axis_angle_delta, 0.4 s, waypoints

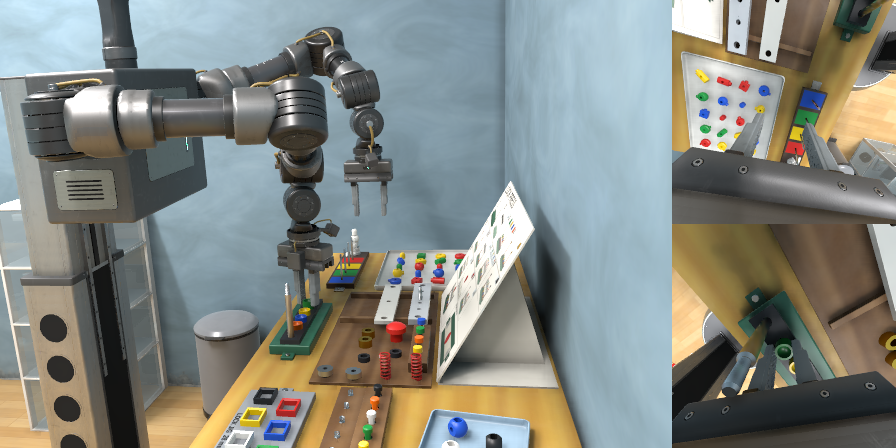R 384 42 45, 0 0 -100, 94 -34 0, 23. L 493 278 182, 0 0 -100, -100 0 0, 54. Base. Camera 687 -1191 502, -18 96 -23, 98 17 -6

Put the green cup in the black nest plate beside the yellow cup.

right position: 0.0 0.0 -0.7; rotation: 0.59 -0.74 0.32 0.1; gripper: 0.0
left position: 0.0 0.0 0.0
base: 0.0 0.0 0.0
